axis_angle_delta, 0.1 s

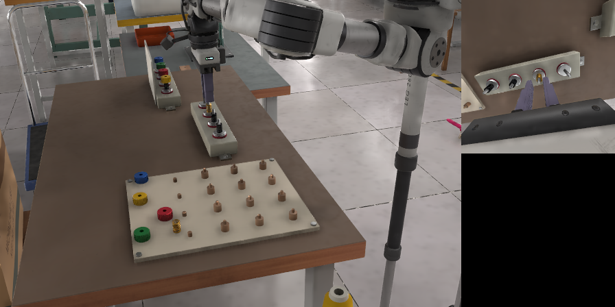R 634 -227 78, -1 0 -100, -3 -100 0, 21. Base. Camera 862 936 527, -21 -86 -46, -97 25 -4

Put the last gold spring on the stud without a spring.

position: 1.0 2.8 1.7
base: 0.0 0.0 0.0
